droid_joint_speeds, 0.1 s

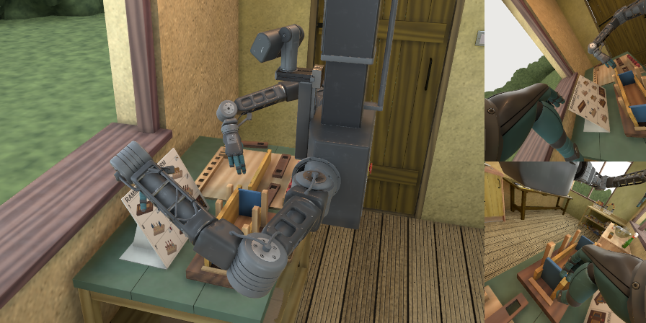R joints 100 71 -110 112 129 -77 -73, 372 -261 210, -18 -5 -98, -32 95 1, 25, tips 15 27 124, 23 67 126, 6 67 125, -10 40 66. L joints 96 85 -74 107 128 -68 -37, 470 328 433, 13 -23 -96, -48 84 -26, 96, tips 15 12 123, 21 -106 124, 4 -106 125, -13 -107 122. Torso joints 395. Base. Camera -97 1332 1104, 25 -85 -46, -96 -28 0

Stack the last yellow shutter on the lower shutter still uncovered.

[-0.07, 0.72, 0.02, 0.03, -0.18, 0.29, 0.50, 0.74, 0.000, 0.000, 0.000, 0.000, 0.000, 0.000, 0.000, 0.000, 0.000, 0.000, 0.000, 0.000, 0.00, 0.00, 0.00, -0.01, 0.00, 0.00, 0.00, 0.00, 0.000, 0.000, 0.000, 0.000, 0.000, 0.000, 0.000, 0.000, 0.000, 0.000, 0.000, 0.000, 0.000, 0.000, 0.000, 0.00]
